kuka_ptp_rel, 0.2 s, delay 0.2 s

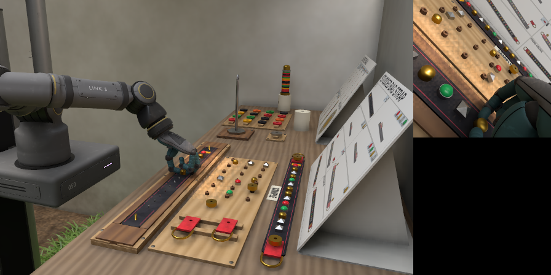R joints 74 73 92 135 -112 63 71, 450 33 794, 0 0 -100, 100 2 0, 5, tips 14 25 90, 16 48 92, 5 38 55. Torso joints 432. Base. Camera 778 -741 1140, -32 91 -28, 94 33 1

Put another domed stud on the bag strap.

PTP_REL {A1 0.12, A2 -0.12, A3 0.41, A4 0.03, A5 0.42, A6 0.13, A7 -0.15}
GRIP(3.7)
SET_thumb({thumb_x 0.8, thumb_y -2.5, thumb_z 1.1})
SET_index({index_x 0.4, index_y 2.9, index_z 1.2})
SET_middle({middle_x 0.0, middle_y 0.0, middle_z -1.2})
